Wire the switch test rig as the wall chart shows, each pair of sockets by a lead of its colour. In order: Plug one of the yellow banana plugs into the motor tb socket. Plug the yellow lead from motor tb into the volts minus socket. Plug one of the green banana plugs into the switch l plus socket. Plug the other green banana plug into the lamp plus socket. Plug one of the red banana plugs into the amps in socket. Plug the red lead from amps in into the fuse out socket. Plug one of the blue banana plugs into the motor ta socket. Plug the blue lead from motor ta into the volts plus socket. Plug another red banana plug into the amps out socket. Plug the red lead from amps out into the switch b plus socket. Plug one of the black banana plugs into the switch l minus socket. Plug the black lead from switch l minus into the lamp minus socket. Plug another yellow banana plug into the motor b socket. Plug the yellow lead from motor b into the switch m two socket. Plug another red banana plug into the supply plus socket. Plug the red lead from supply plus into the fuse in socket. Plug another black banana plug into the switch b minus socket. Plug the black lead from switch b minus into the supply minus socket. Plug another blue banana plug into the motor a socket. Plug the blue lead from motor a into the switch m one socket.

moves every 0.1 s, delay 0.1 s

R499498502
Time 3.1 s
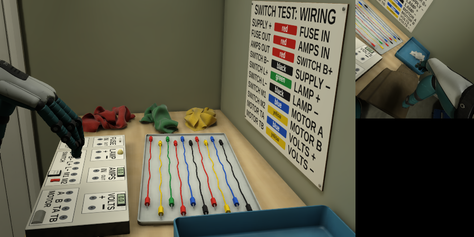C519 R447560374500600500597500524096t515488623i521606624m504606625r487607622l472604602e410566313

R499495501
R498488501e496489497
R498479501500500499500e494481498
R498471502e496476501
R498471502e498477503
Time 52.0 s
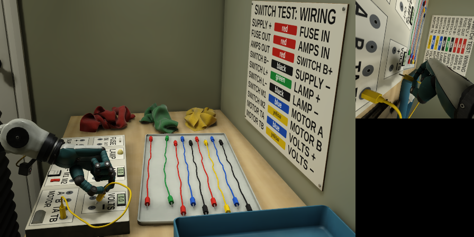C519 R461610428563560451562499578000t517538605i519552607m507544563r490542556l478541551e339586428

R494508507502500503500
R497507504
R498505502
R500503501
R499502501
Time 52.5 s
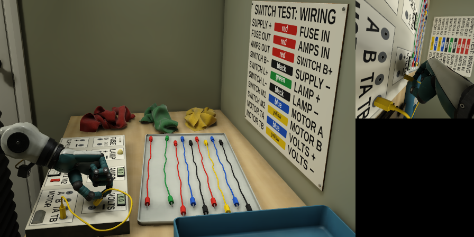C519 R459614430561563452562500578000t517538605i519552607m507544563r490542556l478541551e338587430

hold
R497499502
R496497503499500499500
R494496504498500498500
R493495504497500497500
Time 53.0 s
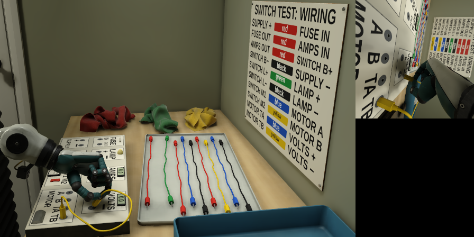C519 R458614431561563452562500578000t517538605i519552607m507544563r490542556l478541551e337588430

R492495504497500497500
R492496504498500497500
R492497505498500497500
R493497505498500497500
R493498505497500497500
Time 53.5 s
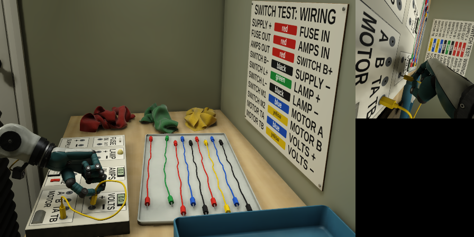C519 R455613432564557449562500578000t517538606i519552607m507544563r490542556l478541551e332589431

R492499504497500497500
R492499504498500497500
R495499503499500498500
hold
hold
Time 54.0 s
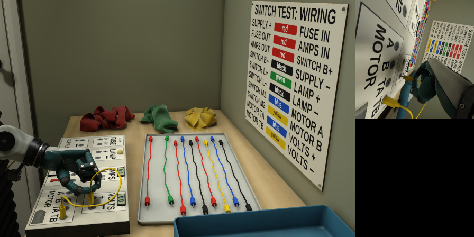C519 R452612433567552447562500578000t517537606i519553608m507544563r490542556l478541551e328590432

hold
hold
hold
hold
hold
R499503501t502515492i503486491m500501500r500501500l500501500
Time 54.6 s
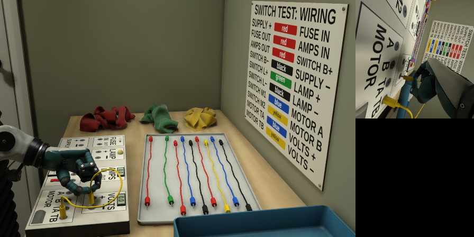C519 R452612433567552447562500578000t517537606i519553608m507544563r490542556l478541551e328590432

R499506500t502515491i503485490
R499508499
R499509499t503516491
R499508499
R498510498
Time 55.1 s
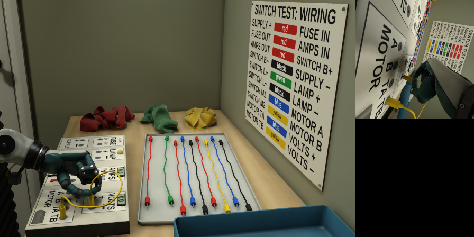C519 R453614433567552447562499579000t517538606i519553608m507545563r490543556l478542551e328590433

R498511498
R498512498
hold
hold
R499508500
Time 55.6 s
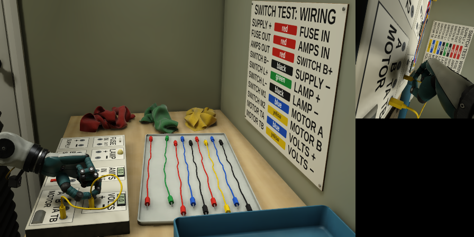C519 R452615433568551448562499579000t517538606i519553608m507545563r490543556l478542551e327590433

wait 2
R500503500500500501500t503513492i503486491
R501498500500500500500t502505496i501496495m500499505r500500503l500500502
R501497500t501495501i499508499m500498506r500498508l501498504
R500496501499500499500t501491501i499512500m499499509r500499506l501497507
R494492506t500490502i498512501
R488488511t500494500i499506500m500500505r500500502l500499504
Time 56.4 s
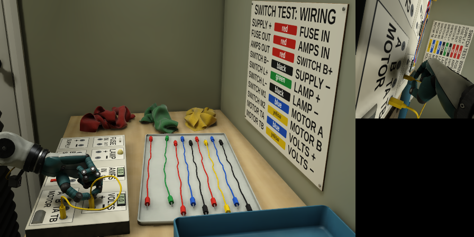C519 R453615433568551448562499579002t518534606i518560607m506543570r490541563l479540555e327590433

R483480514t500498500r500500502
R482473515i500499500m500500501
R485463513t500501500r500499501
R491456511501501501500r500499501
R500457512504504502500
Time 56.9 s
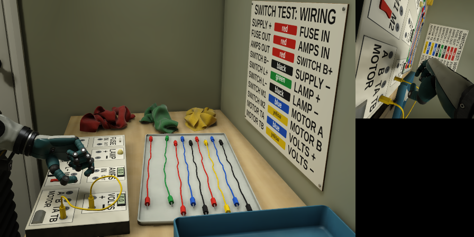C519 R445604439568551447561499579011t518528607i517565608m506543574r490541565l478539559e322588430

R507463516507507502500
R514473520509510503500
R519479523511512504500
R521483525513514505500
R521484525513514505500
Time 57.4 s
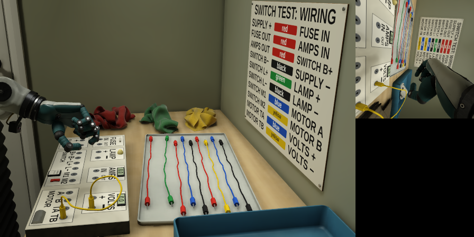C519 R449589446559560446571493570010t518529607i517565608m506543574r490540566l478539559e335594442

R520484525513514505500
R520483524513513505500
R519483523513513505500
R518484521512512504500
R513488517508509503500
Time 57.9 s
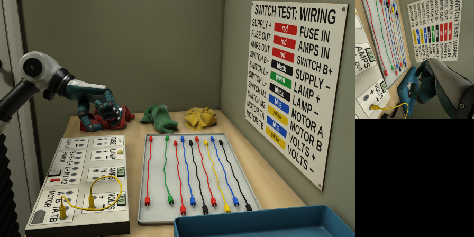C519 R459582458540577451586486549010t518529607i517565608m506543574r490540566l478539559e357594470

R507491511505506502500
R502494506
R500496502501501500500
hold
hold
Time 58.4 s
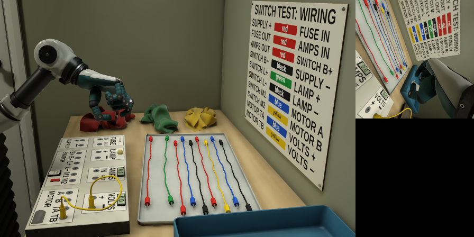C519 R462579463533583454591485539010t518529607i517565608m506543574r490540566l478539559e365591478

R499499501
hold
R499500501
hold
hold
hold
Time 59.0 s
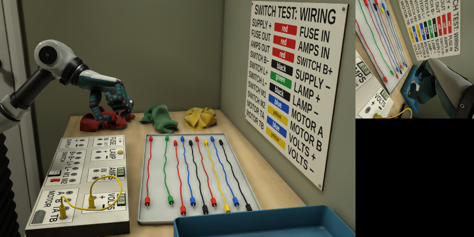C519 R462579463533582454591485539010t518529607i517565608m506543574r490540566l478539559e365591478

B500500504
B500500515
B499500531
B499500547
B499500558
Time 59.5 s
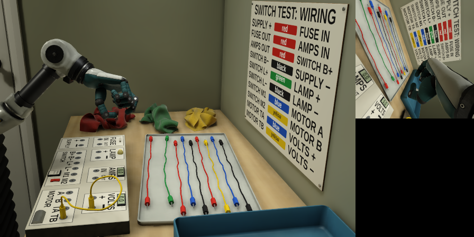C519 R465579473536583456588485545010t518529607i517565608m506543574r490540566l478539559e367591480

B499500565
B498500569
B498500568
B499500561
B499500552
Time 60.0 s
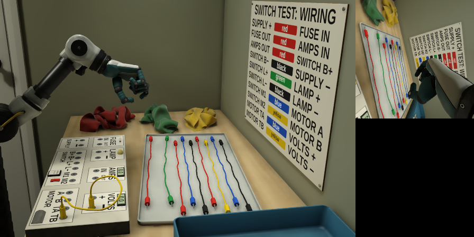C519 R471579511545582466575485565010t518529607i517565608m506543574r490540566l478539559e373591494

B499500538
B500500522
R498498500
hold
hold
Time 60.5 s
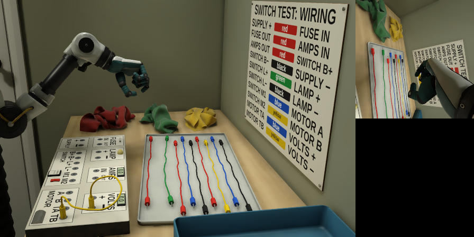C519 R471579526549582471568485572010t518529607i517565608m506543574r490540566l478539559e375591501

hold
hold
R500501506502503502500
R502503512504505504500
R505506520507509506500
R507509525509512508500
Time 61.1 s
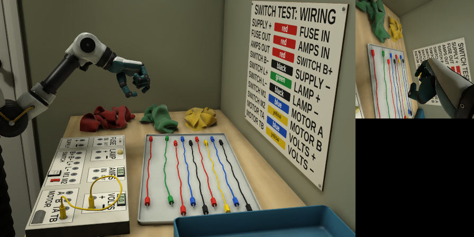C519 R471580528545585472571485569010t518529607i517565608m506543574r490540566l478539559e376590503

R508510528510513509500
R508510528510513509500
R507510528510514509500
R507511528510514509500
R508512528510513509500
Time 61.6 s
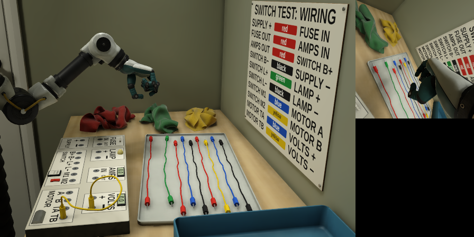C519 R475586542526594479586488549010t518529607i517565608m506543574r490540566l478539559e380584514

R509514526510512508500
R510520522510512508500
R512528517510510507500
R515537511510508506500
R517543507510507505500
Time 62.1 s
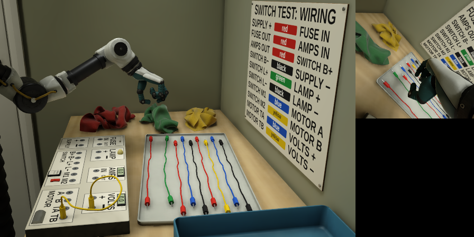C519 R479597554507599492596495528010t518529607i517565608m506543574r490540566l478539559e385577519

R518546504510506504500
R517544502509505503500
R512533501507503502500
R507520501504502501500
R503509501
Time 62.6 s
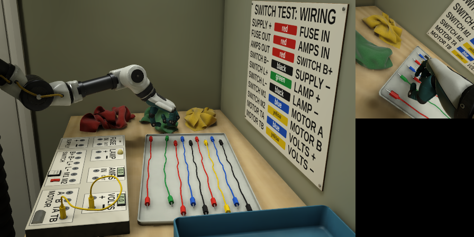C519 R488618557499600506598500518010t518529607i517565608m506543574r490540566l478539559e391574516

R500501501501501500500
R499498500
hold
hold
R500506501500496500500
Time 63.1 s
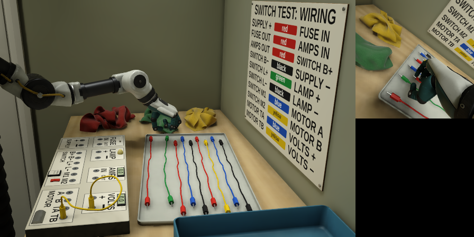C519 R489621557498600509599500517010t518529607i517565608m506543574r490540566l478539559e392574516

R501513501500492500500
R501517501500491499500
R500516501500492499500
R499515501500495500500
R499511501
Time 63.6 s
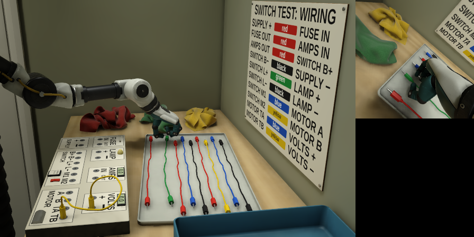C519 R490629558498600508596500528010t518529607i517565608m506543574r490540566l478539559e394573515

R499507500
R499504500
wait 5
R498498501
hold
hold
hold
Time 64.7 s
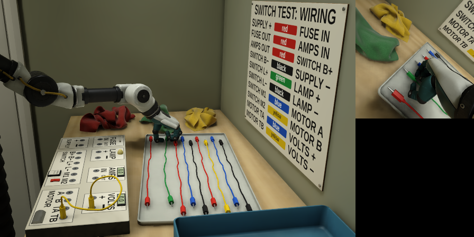C519 R490632558497600508596500529010t518529607i517565608m506543574r490540566l478539559e395571515

Rt500504500i501495500
hold
Rt500504500i501495500
Ri500495500
Rt500502500i500495500
Rt500498500i500495500
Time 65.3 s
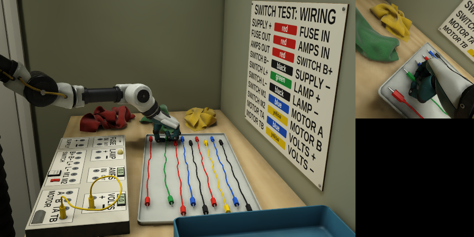C519 R490632558497600508596500529002t518534607i518558608m506543574r490540566l478539559e395571515

Rt500500499i500498499
Rt501505497i501495497m500500498r500500498l501501498
Rt501511494i502492494m500500497r500500497
Rt501509496i501494496m500500497r500500497l501501497
R498496500t500504499i500496499m500500497r500500497
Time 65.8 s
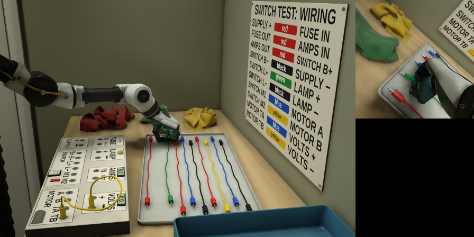C519 R490632558497600508596500529000t518537604i519553606m506543572r490540563l479540558e395571515

R498494500t500502500i500497500m500500497r500500497l500500498
R499492500t500503499m500500497r500500497l500500498
R499490500t500503499m500500497r500500497l500500498
R499485500m500500497r500501498l500501498
R498480500
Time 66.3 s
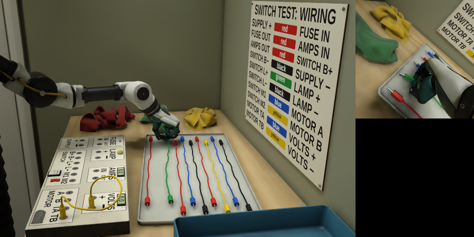C519 R489629558497600508596500529000t518537606i519553607m506543567r490540559l479540554e394572515

R499478501
R498481500
R498487500
R499493500
R499497500
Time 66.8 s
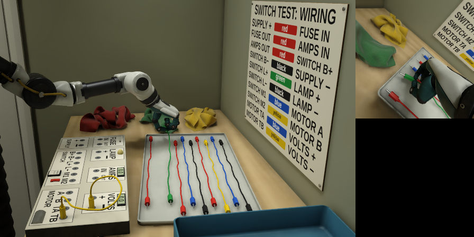C519 R489622558497600508596500529000t518537606i519553607m506543566r490541559l478541553e394573515

hold
hold
R497487499498498498500
R495474497496496496500
R492459495494494495500
R491449493493493494500m500501501r500501500
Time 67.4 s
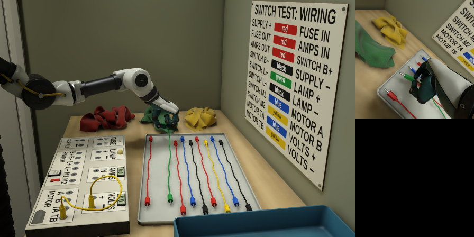C519 R489617557500600506595498531000t518537606i519553607m506543566r490541559l478541553e393574514

R490442492491492493500r500501501l500500501
R490442492491492493500m500500502
R490441492491492492500r500500501
R490441492491491493500m500500502r500499501l501499501
R490440492490491493500t501504498i501496498
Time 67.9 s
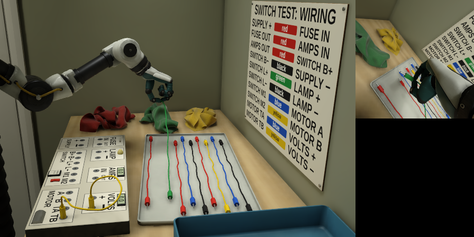C519 R485591553512599493590492544000t518537606i519553607m506544567r490542560l478541554e391575516

R491441493490492493500i501495498
R490441493491492493500t500505498
R490441492491492493500t500506497i501494497m500500499r500501499l500501499
R490442492491492493500t500507497m500500498r500501498
R490442492491492492500i501493496m500500497l500501498
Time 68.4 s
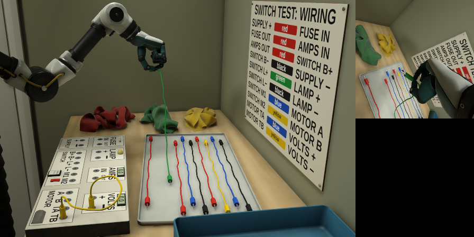C519 R481562548527594480581489558000t518537606i519553608m506544568r490541560l479540555e394568521

R490445490491492493500t501505498i501495497m500500497r499501498l500501498
R491451487491492493500m500500497r499501498l500501498
R495463479492493494500m500501498r500501498
R498476471494494495500l500500499
R502492461495496496500
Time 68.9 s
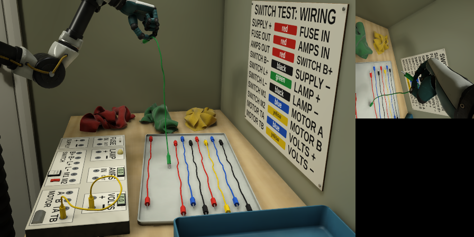C519 R478537541542586471571489570000t518538606i519553608m506544564r490543557l478542552e399559525

R504503455496496496500
R505509451496496497500
R505509451496496497500
R505509451496497497500
R505509452496497496500
